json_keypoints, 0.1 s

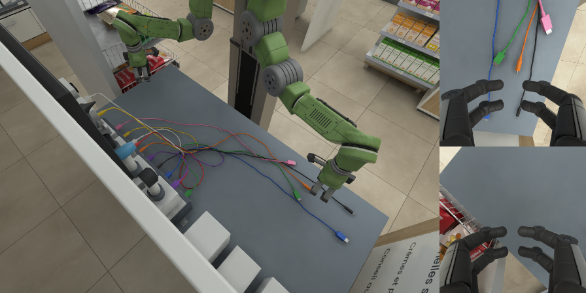R 351 -246 70, 0 0 -100, 50 86 0, 15, tips 19 -16 130, 18 16 130, -18 16 131, -18 -16 131. L 164 594 84, 0 1 -100, -97 -26 0, 27, tips 18 22 130, 18 -22 130, -18 -22 130, -18 22 130. Base. Camera 613 602 821, -33 -40 -85, -77 63 1
{"right": {"points": [351.1, -246.4, 189.9, 342.0, -261.4, 69.9, 359.8, -230.8, 70.0], "thumb": [18.6, -15.9, 130.4], "index": [18.4, 15.5, 130.3], "middle": [-18.4, 15.8, 130.8], "ring": [-18.4, -15.5, 130.8]}, "left": {"points": [164.1, 592.9, 203.6, 140.8, 587.6, 83.7, 186.3, 599.7, 83.5], "thumb": [18.3, 21.6, 130.3], "index": [18.4, -21.5, 130.3], "middle": [-18.4, -21.8, 130.4], "ring": [-18.4, 21.8, 130.4]}, "base": [0.0, 0.0, 0.000]}

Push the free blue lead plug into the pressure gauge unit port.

{"right": {"points": [349.4, -240.6, 191.9, 340.5, -256.3, 72.0, 358.3, -225.8, 71.9], "thumb": [18.6, -15.8, 130.4], "index": [18.4, 15.4, 130.4], "middle": [-18.4, 16.0, 131.0], "ring": [-18.4, -16.1, 130.7]}, "left": {"points": [162.4, 598.8, 200.5, 139.4, 592.6, 80.6, 184.9, 604.8, 80.4], "thumb": [18.3, 21.6, 130.2], "index": [18.4, -21.6, 130.2], "middle": [-18.4, -21.9, 130.3]}, "base": [-12.6, 44.7, -0.045]}
